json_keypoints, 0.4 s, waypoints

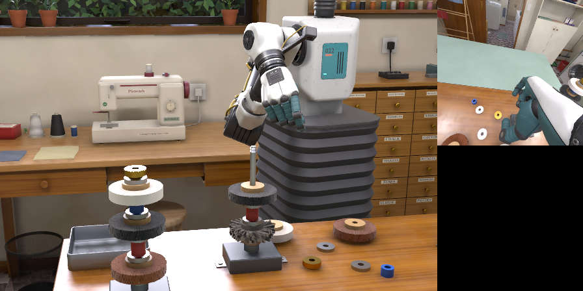R 574 -359 286, 18 37 -91, 90 -43 0, 33, tips 15 13 109, 15 80 110, 6 44 74, -10 40 66, -22 39 60. Base. Camera 1610 -899 551, -92 31 -25, 32 95 0
{"arm": {"points": [553.0, -403.2, 395.3, 550.1, -347.3, 285.8, 598.2, -370.4, 285.8], "thumb": [15.4, 13.4, 109.1], "index": [15.2, 80.1, 110.5], "middle": [5.9, 43.6, 74.1], "ring": [-10.2, 40.1, 65.9], "little": [-21.7, 38.8, 59.7]}, "base": [0.0, 0.0, 0.000]}

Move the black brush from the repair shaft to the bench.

{"arm": {"points": [556.7, -492.0, 388.2, 556.6, -436.0, 278.8, 603.5, -461.2, 278.7], "thumb": [15.3, 13.3, 109.2], "middle": [5.7, 43.7, 73.3], "ring": [-10.3, 40.8, 65.0], "little": [-21.4, 38.8, 59.7]}, "base": [0.2, -0.3, 0.000]}
